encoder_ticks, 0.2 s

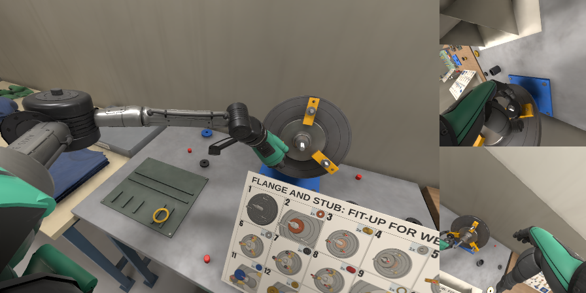R joints 125 36 -72 82 -95 105 -135, 473 -151 594, 0 0 -100, 100 0 0, 96, tips 15 -12 123, 21 106 124, 4 106 125, -13 107 122, -28 104 102. L joints 81 48 -92 106 64 -44 -77, 555 91 176, 86 3 -50, 31 76 57, 49, tips 15 -14 125, 23 -79 125, 6 -79 125, -10 -40 64, -22 -40 59. Torso joints 370. Base. Head 26 39. Camera 88 37 572, 68 33 -65, 43 -90 -1
3469,2457,1225,2982,967,3243,513,96,15,-12,123,21,106,124,4,106,125,-13,107,122,-28,104,102,2969,2592,1006,3252,2772,1550,1171,49,15,-14,125,23,-79,125,6,-79,125,-10,-40,64,-22,-40,59,370,0,0,2048,2339,2494

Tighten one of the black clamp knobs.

3469,2458,1225,2981,967,3243,511,96,15,-12,123,21,106,124,4,106,125,-13,107,122,-28,104,102,2889,2640,1055,3283,2679,1673,1344,49,15,-15,125,23,-79,125,6,-79,125,-10,-40,66,-22,-39,60,370,0,0,2048,2339,2494
